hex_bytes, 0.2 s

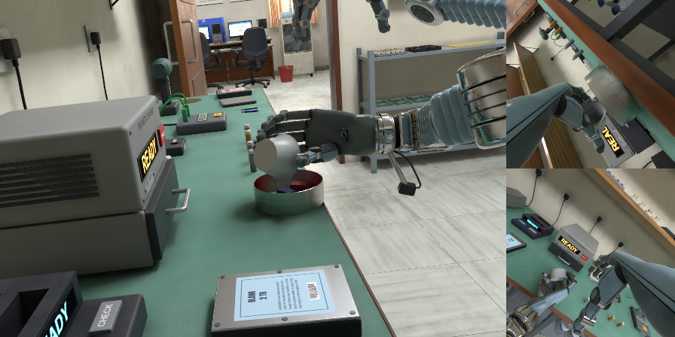R 149 31 802, 0 100 0, -100 0 -6, 108, tips 16 23 126, 25 155 127, 7 155 127, -11 156 122, -28 156 103. L 21 217 720, -73 0 -68, 68 0 -73, 76, tips 16 -39 128, 25 -133 128, 6 -132 127, -11 -128 122, -28 -130 106. Camera 307, -3 31 95, 99 11 0

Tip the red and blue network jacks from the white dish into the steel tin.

8008008008008008000008008008008008008008008008008008008008008008007FF8068098008008006D2800800800800800800800800800800800800800800800
